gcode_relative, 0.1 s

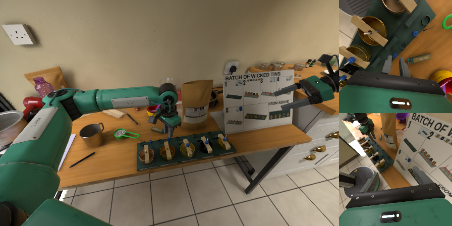R 697 -264 233, 3 77 -64, 100 -4 0, 100. L 541 163 58, 0 0 -100, 51 86 0, 22. Base. Head 18 38. Camera 137 26 515, 75 24 -62, 31 -95 0

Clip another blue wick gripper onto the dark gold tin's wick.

T2 G91 G1 X-1.1 Y-0.8 Z-3.0
